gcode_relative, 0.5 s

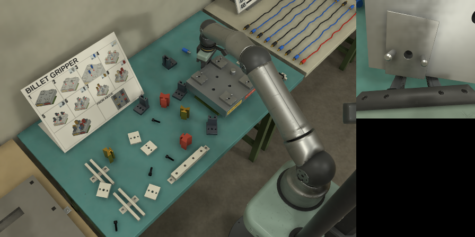R 682 -219 34, 0 0 -100, -26 97 0, 38. Base. Camera -17 663 1251, 40 -40 -82, -71 -71 0

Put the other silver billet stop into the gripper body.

G91 G1 X-0.1 Y0.1 Z-0.8 A0.0 B0.0 C0.0 S0.0
